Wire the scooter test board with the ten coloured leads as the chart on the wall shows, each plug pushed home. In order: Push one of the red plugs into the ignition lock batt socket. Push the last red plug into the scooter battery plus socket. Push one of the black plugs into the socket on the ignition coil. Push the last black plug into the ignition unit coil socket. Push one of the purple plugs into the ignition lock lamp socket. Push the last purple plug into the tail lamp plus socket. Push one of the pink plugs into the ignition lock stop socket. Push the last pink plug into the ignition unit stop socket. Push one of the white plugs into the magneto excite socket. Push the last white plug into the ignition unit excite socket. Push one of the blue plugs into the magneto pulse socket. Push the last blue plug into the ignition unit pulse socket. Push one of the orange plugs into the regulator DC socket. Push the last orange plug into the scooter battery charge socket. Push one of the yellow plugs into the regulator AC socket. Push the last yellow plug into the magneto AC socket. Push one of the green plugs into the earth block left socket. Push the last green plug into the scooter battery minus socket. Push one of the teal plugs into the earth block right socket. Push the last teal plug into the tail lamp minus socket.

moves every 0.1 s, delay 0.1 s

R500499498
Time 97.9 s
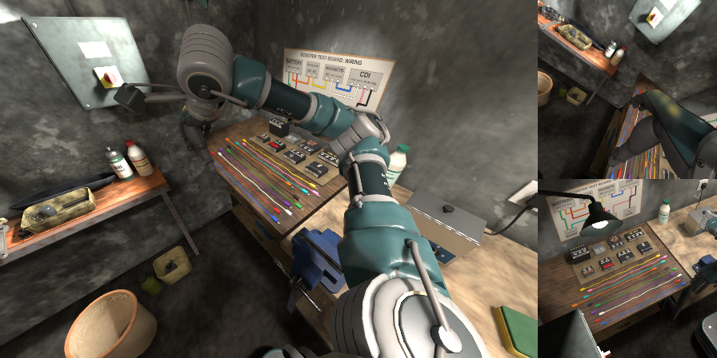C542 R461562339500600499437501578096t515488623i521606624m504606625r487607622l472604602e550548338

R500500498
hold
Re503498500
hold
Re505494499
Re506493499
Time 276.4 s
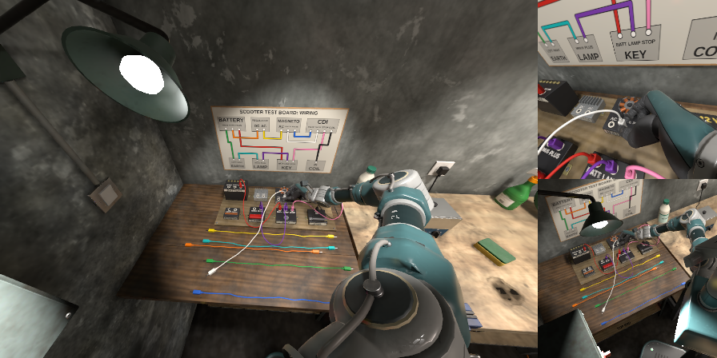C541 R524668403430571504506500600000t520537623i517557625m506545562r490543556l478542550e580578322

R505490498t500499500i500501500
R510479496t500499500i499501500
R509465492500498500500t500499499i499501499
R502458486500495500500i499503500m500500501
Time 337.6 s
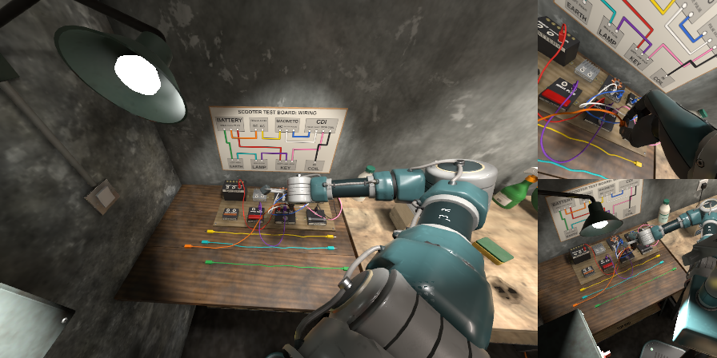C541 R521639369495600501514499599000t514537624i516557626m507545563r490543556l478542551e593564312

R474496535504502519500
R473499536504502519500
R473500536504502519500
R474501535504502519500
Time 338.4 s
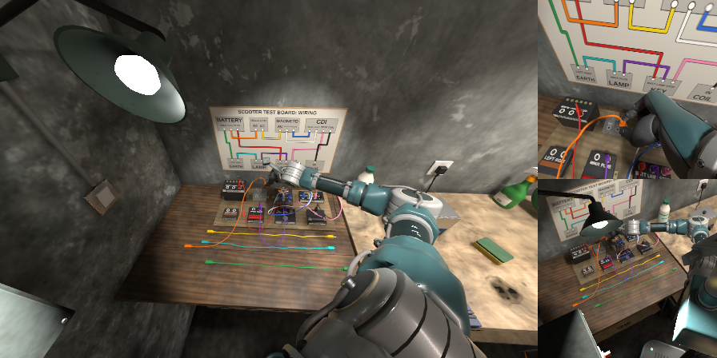C542 R497641400443581513520499598000t514537624i516557626m507545563r490543556l478542551e582590315

R489538513505501516500e483535493
R495539505503501510500
R497532501
R499518499
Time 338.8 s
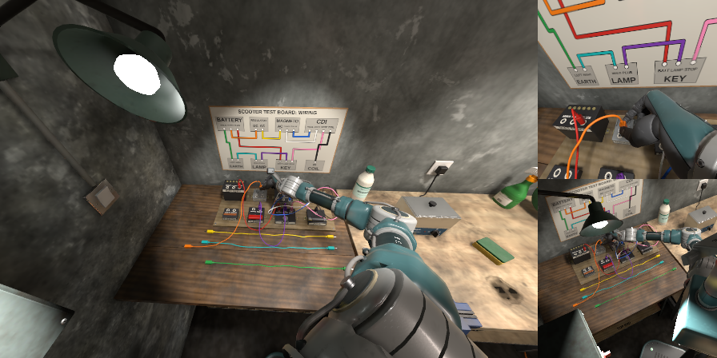C542 R494654405432571516521498598000t514537624i516557626m507545563r490543556l478542551e577600313

R499507498t508532484
R500501498500501500500
hold
hold
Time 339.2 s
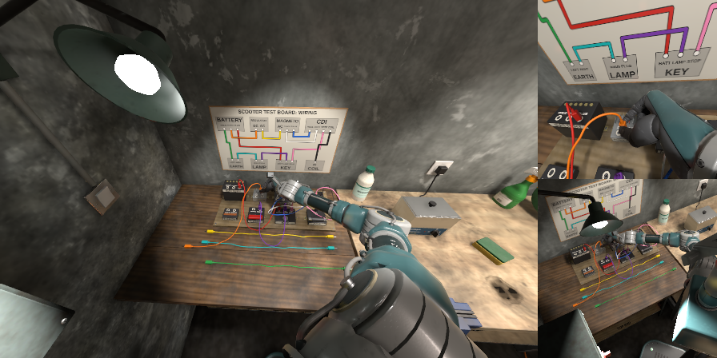C542 R494657405432571517522498598000t517537624i516557626m507545563r490543556l478542551e575603312

hold
R500499498
hold
R501499497
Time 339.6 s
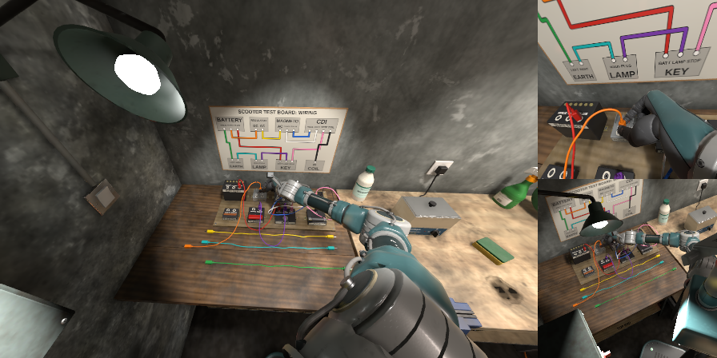C542 R494657405432571517522498598000t519537624i516557626m507545563r490543556l478542551e575603312

Rt502532485i507468483
hold
hold
R492504502504500498500
R485509505508500496500t501532484i507468482
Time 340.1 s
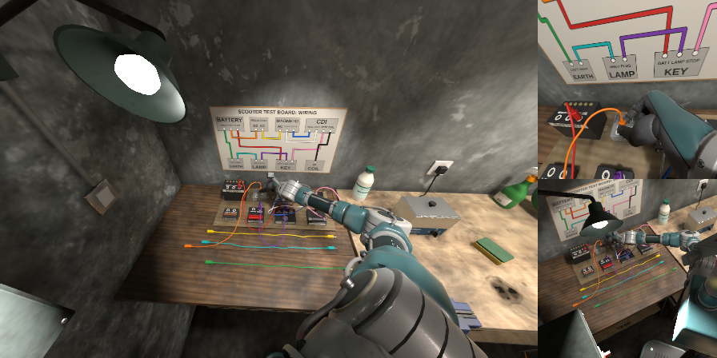C542 R494657405432571517522498598000t519537624i516557626m507545563r490543556l478542551e575603312

R484512504509500495500
R489510503509500495500
R495506500506500497500
Rt500531484
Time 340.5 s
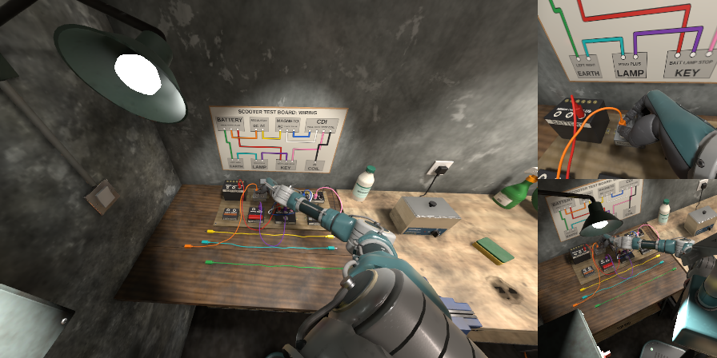C542 R489662407437573526521484597000t519537624i516557626m507545563r490543556l478542551e567614309

hold
hold
R499502498
R498504498
